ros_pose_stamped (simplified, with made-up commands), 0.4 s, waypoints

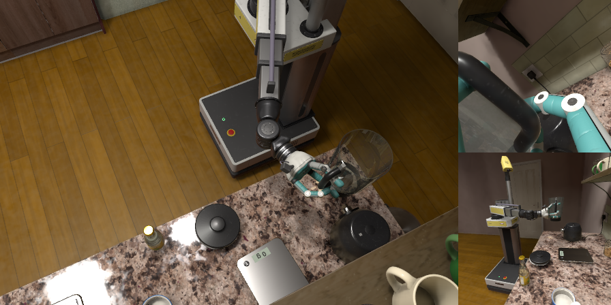R 308 786 290, -22 97 4, 28 11 -95, 77, tips 0 -64 147, -9 -5 129, -55 36 147. Camera 720 966 1268, -21 -38 -90, -90 44 3
pose: {position: {x: 0.3075, y: 0.7859, z: 0.2901}, orientation: {x: -0.668, y: -0.178, z: -0.030, w: 0.722}}
gripper: {position: 0.0770}
thumb: {thumb_x: 0.0000, thumb_y: -0.0641, thumb_z: 0.1472}
index: {index_x: -0.0086, index_y: -0.0049, index_z: 0.1291}
middle: {middle_x: -0.0548, middle_y: 0.0360, middle_z: 0.1470}

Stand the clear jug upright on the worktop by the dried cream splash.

pose: {position: {x: 0.3081, y: 0.7490, z: 0.2920}, orientation: {x: -0.666, y: -0.171, z: -0.023, w: 0.726}}
gripper: {position: 0.0800}
thumb: {thumb_x: 0.0000, thumb_y: -0.0664, thumb_z: 0.1470}
index: {index_x: -0.0085, index_y: -0.0045, index_z: 0.1298}
middle: {middle_x: -0.0574, middle_y: 0.0329, middle_z: 0.1465}
